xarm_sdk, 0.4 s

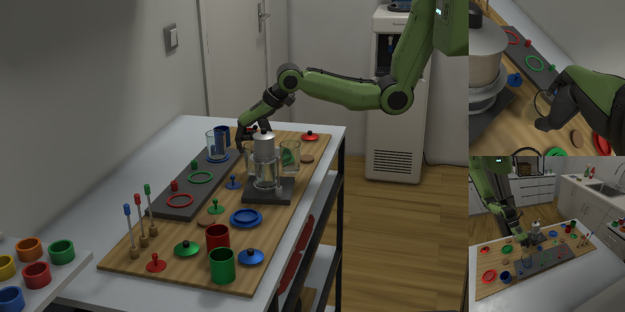R 560 -168 84, 0 0 -100, 100 -4 0, 37, tips 15 11 124, 15 80 126, 6 44 74, -10 40 66. Base. Camera 565 1213 709, 3 -91 -42, -100 -1 -6
arm.set_servo_cartesian([560.0, -168.3, 84.3, 180.0, 0.0, 87.6])
arm.set_gripper_position(324)
arm.move_thumb(15.0, 10.5, 124.3)
arm.move_index(14.9, 80.5, 125.6)
arm.move_middle(6.5, 43.9, 74.3)
arm.move_ring(-9.9, 40.2, 66.1)
base.move(0.0, 0.0, 0.0)

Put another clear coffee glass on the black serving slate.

arm.set_servo_cartesian([568.0, -164.4, 103.5, 180.1, 0.1, 88.8])
arm.set_gripper_position(178)
arm.move_thumb(15.0, 20.3, 123.3)
arm.move_index(15.0, 73.4, 124.6)
arm.move_middle(6.5, 44.0, 69.1)
arm.move_ring(-9.9, 40.3, 60.9)
